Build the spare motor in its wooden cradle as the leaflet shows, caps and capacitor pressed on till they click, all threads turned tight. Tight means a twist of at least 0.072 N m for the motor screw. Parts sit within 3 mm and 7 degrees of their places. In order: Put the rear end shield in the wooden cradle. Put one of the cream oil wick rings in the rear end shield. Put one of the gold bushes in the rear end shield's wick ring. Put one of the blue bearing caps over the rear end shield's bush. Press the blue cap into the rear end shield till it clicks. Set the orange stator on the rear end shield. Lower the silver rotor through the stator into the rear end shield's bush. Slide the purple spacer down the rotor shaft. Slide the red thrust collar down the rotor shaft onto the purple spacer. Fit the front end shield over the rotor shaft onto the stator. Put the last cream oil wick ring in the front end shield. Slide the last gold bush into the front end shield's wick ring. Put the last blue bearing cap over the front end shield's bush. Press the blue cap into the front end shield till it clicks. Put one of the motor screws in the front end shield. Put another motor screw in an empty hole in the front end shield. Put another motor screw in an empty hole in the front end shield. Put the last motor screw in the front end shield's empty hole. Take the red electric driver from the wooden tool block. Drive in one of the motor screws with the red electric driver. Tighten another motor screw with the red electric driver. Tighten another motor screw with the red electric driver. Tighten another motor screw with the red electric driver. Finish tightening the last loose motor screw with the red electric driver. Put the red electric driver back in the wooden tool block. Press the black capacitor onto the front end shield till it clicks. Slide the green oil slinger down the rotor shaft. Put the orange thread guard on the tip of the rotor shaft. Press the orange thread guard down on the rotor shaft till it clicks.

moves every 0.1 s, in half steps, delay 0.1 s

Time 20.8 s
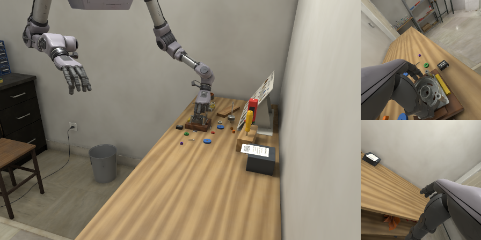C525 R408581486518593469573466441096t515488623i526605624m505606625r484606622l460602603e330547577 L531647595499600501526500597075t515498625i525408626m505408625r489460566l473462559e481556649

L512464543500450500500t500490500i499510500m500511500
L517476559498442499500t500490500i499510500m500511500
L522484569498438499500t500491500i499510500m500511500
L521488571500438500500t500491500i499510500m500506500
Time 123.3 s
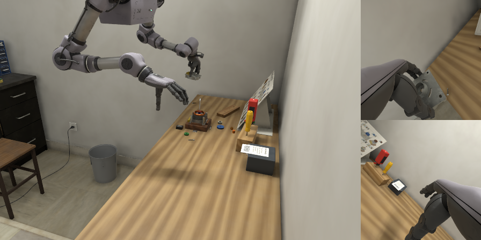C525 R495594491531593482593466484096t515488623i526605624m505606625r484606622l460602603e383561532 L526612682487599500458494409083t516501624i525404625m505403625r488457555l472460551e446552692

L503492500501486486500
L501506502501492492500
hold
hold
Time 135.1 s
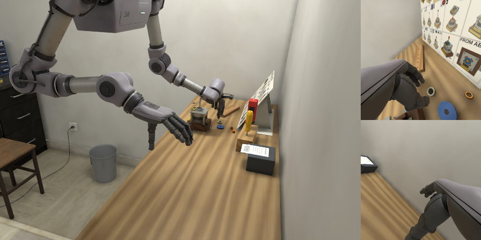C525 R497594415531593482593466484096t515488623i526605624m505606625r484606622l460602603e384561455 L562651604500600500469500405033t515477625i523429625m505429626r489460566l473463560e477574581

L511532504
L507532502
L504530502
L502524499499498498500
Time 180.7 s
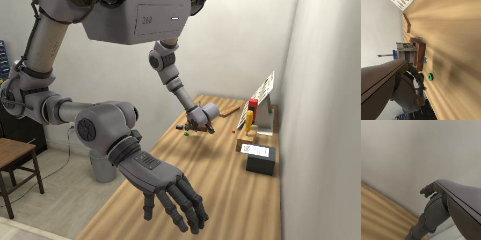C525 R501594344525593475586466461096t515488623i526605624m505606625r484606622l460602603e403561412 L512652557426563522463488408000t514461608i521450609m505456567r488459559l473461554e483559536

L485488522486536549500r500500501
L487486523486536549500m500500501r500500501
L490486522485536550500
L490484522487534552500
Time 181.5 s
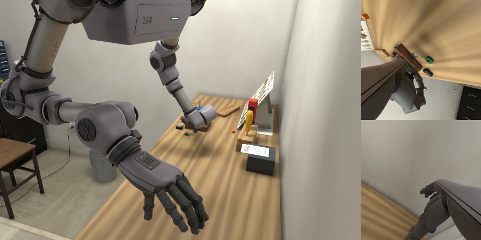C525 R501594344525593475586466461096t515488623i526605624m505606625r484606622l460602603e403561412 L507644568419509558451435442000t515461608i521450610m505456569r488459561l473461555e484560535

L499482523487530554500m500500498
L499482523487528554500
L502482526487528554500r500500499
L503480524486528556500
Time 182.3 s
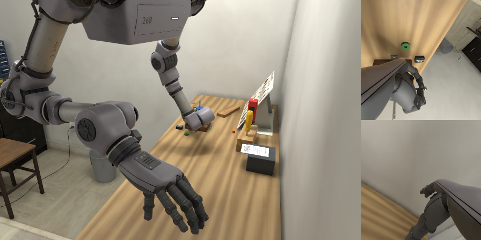C525 R501594344525593475586466461096t515488623i526605624m505606625r484606622l460602603e403561412 L509635579455473585495406467000t515461608i521450610m505456567r488459559l473461554e485560535

L511486519490524558500
L511488519490522558500
L512490518489522560500
L515490517490520558500
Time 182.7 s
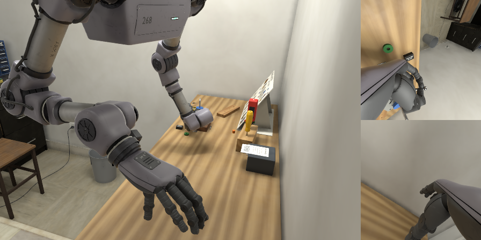C525 R501594344525593475586466461096t515488623i526605624m505606625r484606622l460602603e403561412 L513632584486467593533410473000t515461608i521450610m505456567r488459559l473461554e486561534

L513490516489520560500
L514492515490518558500
L513494516490518561500
L514496515491516559500
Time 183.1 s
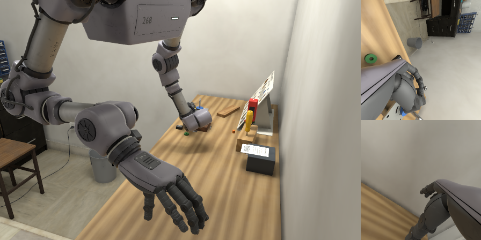C525 R501594344525593475586466461096t515488623i526605624m505606625r484606622l460602603e403561412 L516630587509473596561425473000t515461608i521450610m505456567r488459559l473461554e486561534

L514498512492514555500
L510500509493512546500
L507504507494510537500
L506508506495506528500
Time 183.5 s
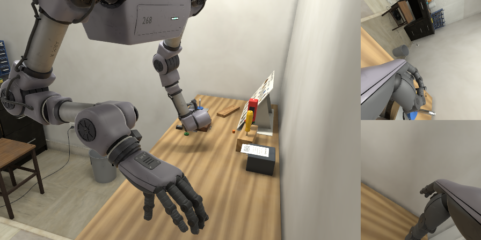C525 R501594344525593475586466461096t515488623i526605624m505606625r484606622l460602603e403561412 L519630589527486595582452469000t515461608i521450610m505456567r488459559l473461554e487562534

L503518502498504518500
L503524499
L498518499
L500508500
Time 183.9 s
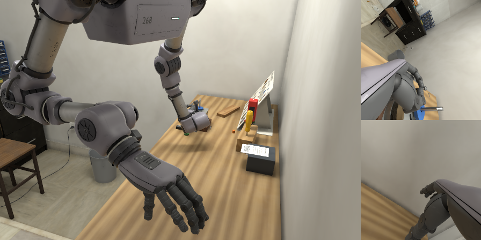C525 R501594344525593475586466461096t515488623i526605624m505606625r484606622l460602603e403561412 L520634590532492594587463467000t515461608i521450610m505456567r488459559l473461554e490565530

hold
hold
hold
L502502501498500496500
L503506502496500492500
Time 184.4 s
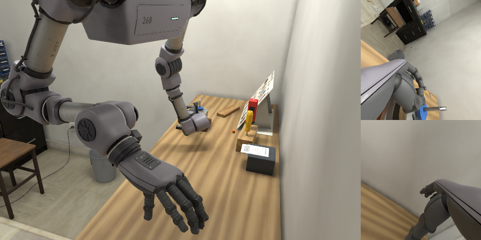C525 R501594344525593475586466461096t515488623i526605624m505606625r484606622l460602603e403561412 L520635590532492594587463467000t515461608i521450610m505456567r488459559l473461554e490565531

L503508502496500492500
L502508501
L500508500
L500506500
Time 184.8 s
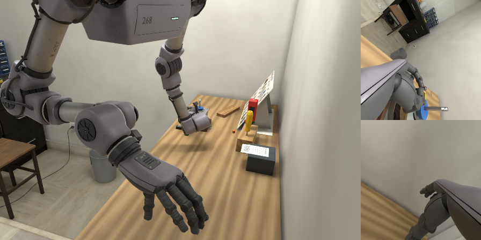C525 R501594344525593475586466461096t515488623i526605624m505606625r484606622l460602603e403561412 L521636590532493595585458468000t515461608i521450610m505456567r488459559l473461554e490565531

L500506500
L500506500
L501506498
L500508500
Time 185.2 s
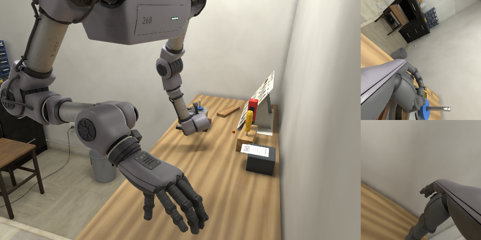C525 R501594344525593475586466461096t515488623i526605624m505606625r484606622l460602603e403561412 L521638590531492595585458468000t515461608i521450610m505456567r488459559l473461554e491565530

L500508500
L500508500
hold
hold
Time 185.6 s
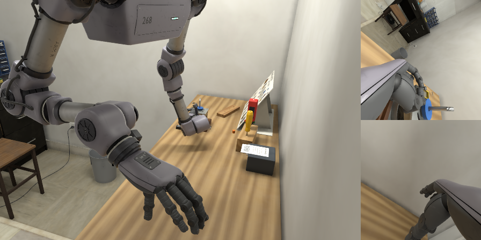C525 R501594344525593475586466461096t515488623i526605624m505606625r484606622l460602603e403561412 L521639590532492595585458468000t515461608i521450610m505456567r488459559l473461554e493566528

hold
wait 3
L497500501
hold
hold
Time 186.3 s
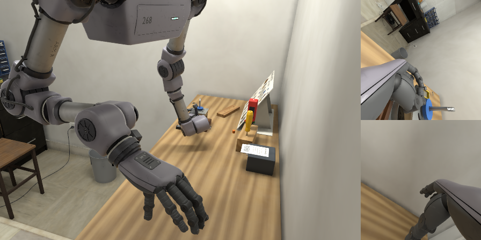C525 R501594344525593475586466461096t515488623i526605624m505606625r484606622l460602603e403561412 L521639590531493595585458468000t515461608i521450610m505456567r488459559l473461554e493567528

hold
Lt502497499
L500500500502500501500t501499500i500501499
Lt500501500i500499500
hold
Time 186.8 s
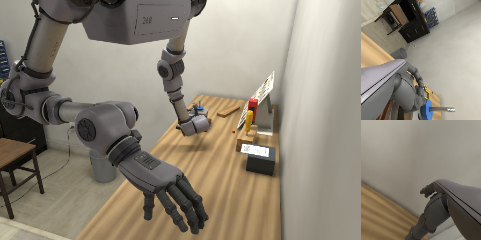C525 R501594344525593475586466461096t515488623i526605624m505606625r484606622l460602603e403561412 L521639590532492595585459468000t515461608i521449610m505456567r488459559l473461554e493567528

Lt500501500i500499500
Lt500502500i500499500
Lt500504500i500496500m500500501r500500501l500500501
L500500500498500499500t501507500i501491500m500501504r500501504l500501503
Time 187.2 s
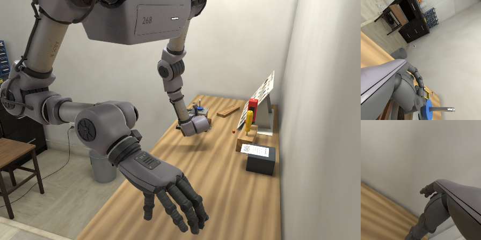C525 R501594344525593475586466461096t515488623i526605624m505606625r484606622l460602603e403561412 L521639590532492595585459468000t515463608i521448610m505456567r488459559l473461554e493567528

Lt501507500i501491500m500501505r500501505l500501504
Lt501504500m500500505r500501504
L499498497t500501500r500500503l500500502
L499494494t500499500m500500502
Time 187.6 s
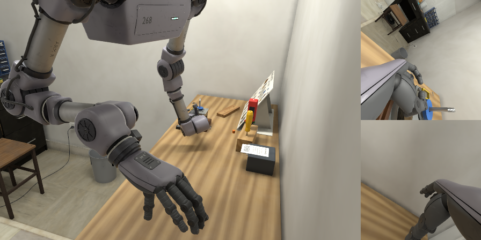C525 R501594344525593475586466461096t515488623i526605624m505606625r484606622l460602603e403561412 L521639590532493595585458468007t516470608i522438610m505457572r489460564l473462558e493566528

L497488491l500500501
L496478488m500500501
L497464491
L497450498
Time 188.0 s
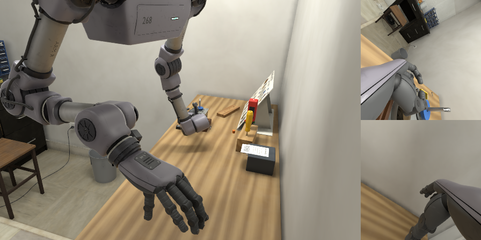C525 R501594344525593475586466461096t515488623i526605624m505606625r484606622l460602603e403561412 L520636588531493595585458469006t516469608i522438610m505457574r489460566l473462559e490565530

L501438503
L501434503
L502436501
L500446500
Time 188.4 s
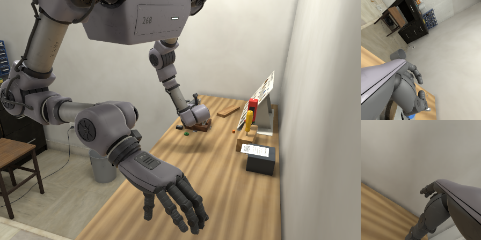C525 R501594344525593475586466461096t515488623i526605624m505606625r484606622l460602603e403561412 L520622588531493595585458469006t516469608i522438610m505456574r489460566l473462559e481555540

L500460500
L500472500
L500484500
hold
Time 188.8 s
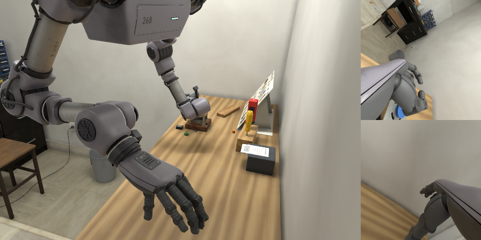C525 R501594344525593475586466461096t515488623i526605624m505606625r484606622l460602603e403561412 L520616588532493595585458469006t516469608i522438610m505456574r489460566l473462559e480551544

hold
hold
B499502502
B497508507
B495516515
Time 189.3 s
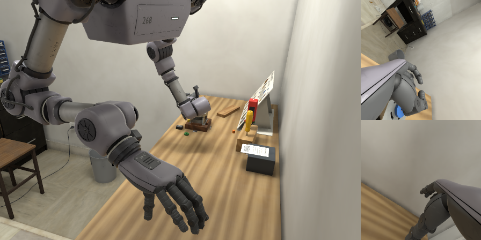C525 R501594344525593475586466461096t515488623i526605624m505606625r484606622l460602603e403561413 L520616588531493595585458469006t516469608i522438610m505456574r489460566l473462559e480551544

B492525525
B489534533
B486541540
B484548546
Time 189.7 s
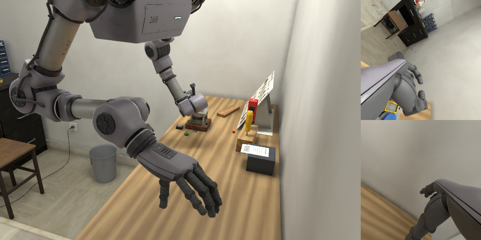C525 R512594358527593477588466468096t515488623i526605624m505606625r484606622l460602603e410561420 L511616603524493597588458475006t516469608i522438610m505456574r489460566l473462559e474551559

B481554553
B479559558
B477563562
B476566566
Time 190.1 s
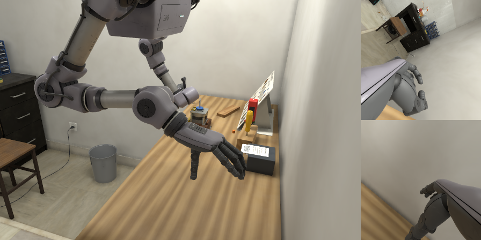C525 R528594385530593481592466479096t515488623i526605624m505606625r484606622l460602603e418561431 L495616627511492599590458487006t516469608i522438610m505456574r489460566l473462559e465551576

B474569569
B474570570
B474569568
B475568567
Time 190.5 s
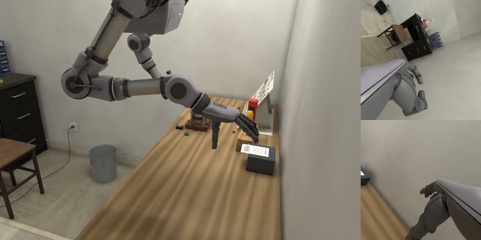C525 R546594432533594488594467500096t515488623i526605624m505606625r484606622l460602603e430561455 L462615661489492599591459507006t516469608i522438610m505456574r489460566l473462559e441551607

B476565565
B477563563
B479558557
B481553552
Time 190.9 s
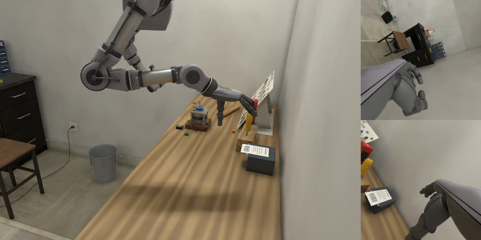C525 R554594473535594494593467517096t515488623i526605624m505606625r484606622l460602603e434561475 L428615684471492596588458523006t516469608i522438610m505456574r489460566l473462559e418551626

B484548547
B487540540
B489532532
B492524524
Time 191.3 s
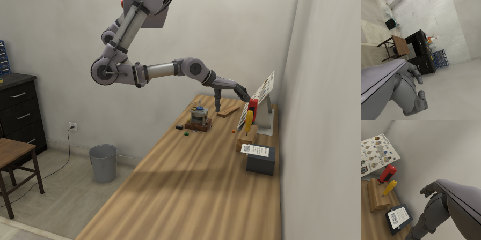C525 R554594500535594498590467528096t515488623i526605624m505606625r484606622l460602603e436561486 L405615695460492592585459533006t516469608i522438610m505456574r489460566l473462559e405551635

B495516516
B498508507
hold
hold
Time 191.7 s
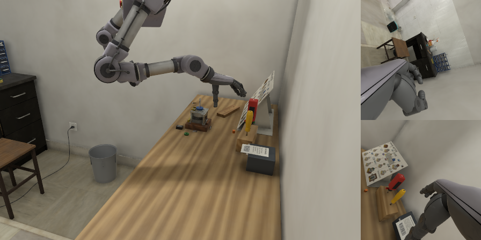C525 R553594512536593500588466532096t515488623i526605624m505606625r484606622l460602603e436561491 L395615698456492589583458537006t516469608i522438610m505456574r489460566l473462559e397551639

hold
hold
hold
L510480500496496491500
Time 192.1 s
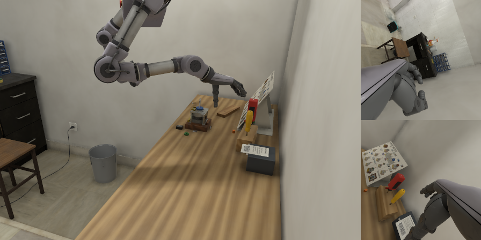C525 R553594511536593500588466532096t515488623i526605624m505606625r484606622l460602603e436561491 L395616698456493589583458537006t516469608i522438610m505456574r489460566l473462559e398551639

L524466499492492481500
L555478497488488472500
L584504493485484464500
L611522492481480457500
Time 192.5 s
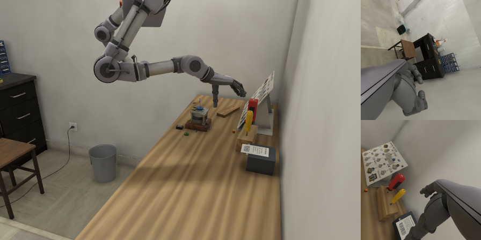C525 R553594511536593500589466532096t515488623i526605624m505606625r484606622l460602603e436561491 L402612697450505587574449545006t516469608i522438610m505456574r489460566l473462559e394546643

L625530493480476451500
L625532493480476449500
L629534493477476447500
L623534492478476449500
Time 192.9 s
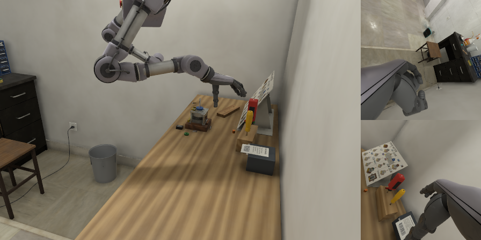C525 R554594511536593500588466532096t515488623i526605624m505606625r484606622l460602603e436561491 L427619695445535575545437563006t516469608i522438610m505456574r489460566l473462559e402549654

L625536493478476449500
L627536493477476447500
L627536493477476445500
L623536494477476445500
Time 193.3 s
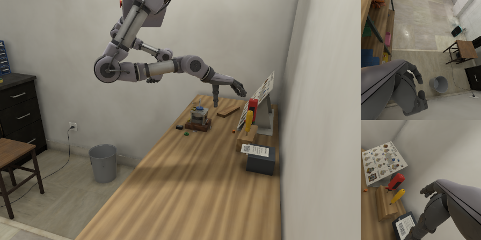C525 R554594511536593500588466532096t515488623i526605624m505606625r484606622l460602603e436561491 L456628692453568557506439579006t516469608i522438610m505456574r489460566l473462559e413548670

L621538494477476447500
L621538494477476447500
L621538494477476447500
L621538494477476445500
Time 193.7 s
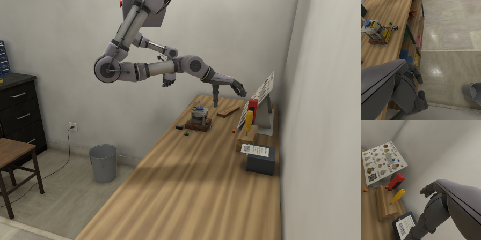C525 R553594511536593500588466532096t515488623i526605624m505606625r484606622l460602603e436561491 L482637690474589538473456586006t516469608i522438610m505456574r489460566l473462559e421549674

L621540494479476445500
L619540493479476447500
L613540494480476449500
L605538495480478453500
